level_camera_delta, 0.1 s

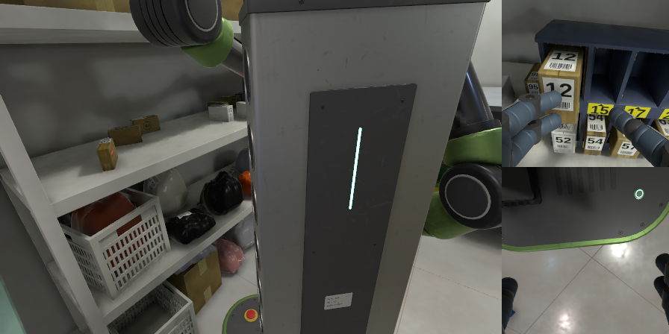R 316 669 520, 0 100 0, -11 0 99, 126, tips 0 -75 146, 12 74 147, -12 74 147. L 112 98 1285, -74 34 58, 62 1 79, 44, tips 0 31 145, 12 -31 147, -12 -30 147. Base. Camera 1114, -2 41 91, 100 6 0

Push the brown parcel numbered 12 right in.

R500500500500500500500 L487500511500500500501t500500500i500501500m500500500 B500500500
